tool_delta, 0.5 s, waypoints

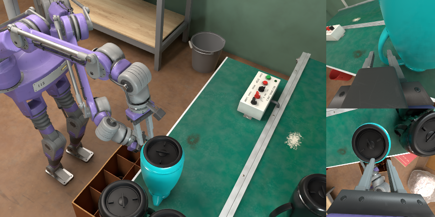R -14 839 631, 13 99 -8, -73 4 -68, 32. L 51 1065 737, 87 49 -5, -18 23 -96, 35. Camera 1175, 4 74 67, 100 -5 0

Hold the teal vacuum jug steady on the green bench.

R500500500 L500500555500499501500
